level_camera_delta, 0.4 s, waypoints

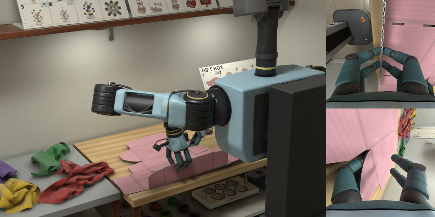R 48 783 1866, -84 47 -27, -45 -88 -14, 45, tips 18 -31 131, 19 30 131, -19 30 131, -19 -30 131. L 38 765 1575, 13 99 5, -48 2 88, 0, tips 19 10 125, 19 -5 124, -19 -6 126, -19 8 126. Base. Camera 827, -1 32 95, 100 3 0

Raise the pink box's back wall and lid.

R502500501500501500499t500500500i500500500m500500500r500499500 L510509506492500515533t500521504i500476505m500475503r500523503 B500500500
